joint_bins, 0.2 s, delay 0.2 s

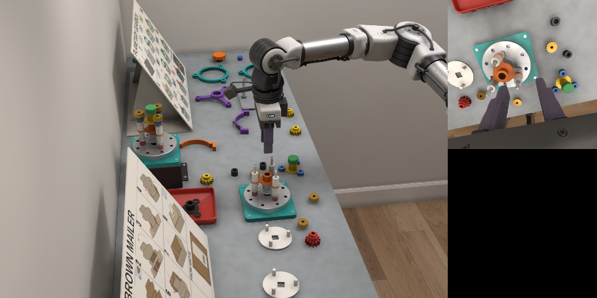R joints 83 102 -83 100 -77 94 21, 669 -265 953, 0 0 -100, -5 -100 0, 38. Torso joints 579. Base. Camera 900 930 1740, -9 -83 -55, -99 12 -3

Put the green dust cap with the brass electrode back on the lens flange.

135 126 131 130 126 130 95 88 128 128 128 128
